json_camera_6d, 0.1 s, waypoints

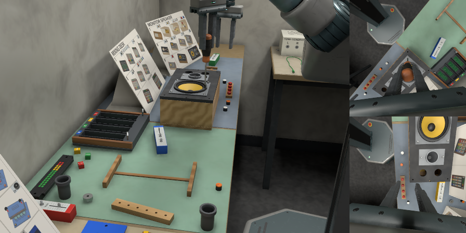R 211 -305 1658, -1 91 42, -94 -16 31, 46. L 113 -254 1386, -1 91 42, -78 26 -58, 29. Base. Camera 1451, 1 -91 -42
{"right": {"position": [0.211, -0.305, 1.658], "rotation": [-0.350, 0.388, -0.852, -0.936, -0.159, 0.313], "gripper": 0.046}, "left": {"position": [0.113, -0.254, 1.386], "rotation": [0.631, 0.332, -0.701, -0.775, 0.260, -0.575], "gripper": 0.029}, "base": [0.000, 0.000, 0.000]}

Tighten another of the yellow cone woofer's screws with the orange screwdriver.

{"right": {"position": [0.211, -0.305, 1.658], "rotation": [-0.351, 0.388, -0.852, -0.936, -0.158, 0.313], "gripper": 0.046}, "left": {"position": [0.113, -0.254, 1.386], "rotation": [0.994, 0.053, -0.092, -0.105, 0.415, -0.904], "gripper": 0.000}, "base": [0.000, 0.000, 0.000]}
